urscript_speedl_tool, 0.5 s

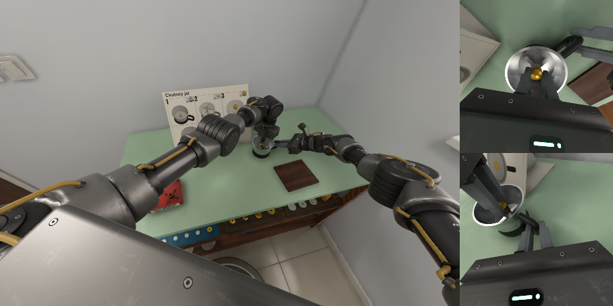R 254 575 566, -69 52 50, 59 -1 81, 13. L 167 554 548, 0 100 0, 74 0 -67, 22. Base. Head 18 49. Camera 620, 0 75 66, 100 0 0

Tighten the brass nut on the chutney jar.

speedl(in_tool([-0.001, 0.000, 0.001, 0.00, 0.00, -0.01]), a=5) # right
rq_move(254) # right
speedl(in_tool([0.001, -0.001, 0.000, -0.01, 0.00, -2.05]), a=5) # left
rq_move(169) # left
set_base([0.000, 0.000, 0.000])
set_head([0.00, 0.00])
